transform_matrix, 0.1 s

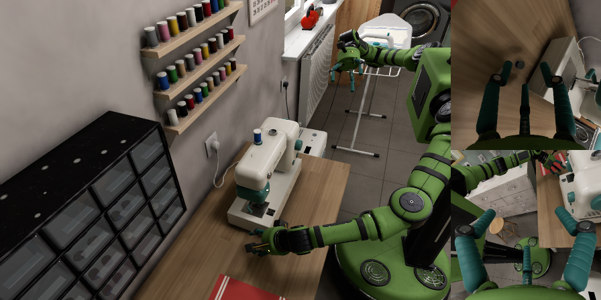R 353 -62 381, -6 91 -41, 99 11 10, 102. L 586 497 59, 61 -30 -73, 66 -33 68, 55. Camera 427 1023 913, 31 -71 -63, -94 -32 -11
right matrix: -0.141 0.988 -0.061 0.353 0.399 0.113 0.910 -0.062 0.906 0.104 -0.410 0.381; gripper: 0.102
left matrix: 0.445 0.655 0.611 0.586 0.896 -0.328 -0.301 0.497 0.003 0.681 -0.732 0.059; gripper: 0.055

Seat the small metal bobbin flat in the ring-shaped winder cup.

right matrix: -0.141 0.988 -0.061 0.353 0.399 0.113 0.910 -0.062 0.906 0.104 -0.411 0.374
left matrix: 0.445 0.654 0.612 0.586 0.896 -0.328 -0.300 0.497 0.004 0.682 -0.732 0.053
